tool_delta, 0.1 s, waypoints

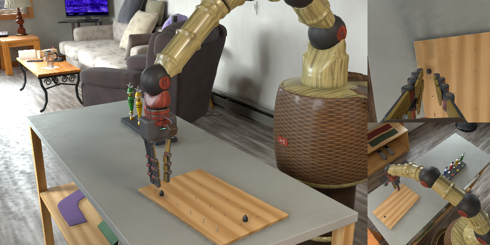R -80 557 1214, 0 100 1, 85 -1 52, 23. Base. Camera 628, -1 31 95, 100 3 0

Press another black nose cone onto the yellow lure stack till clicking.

R499500504501500500500 B500500500
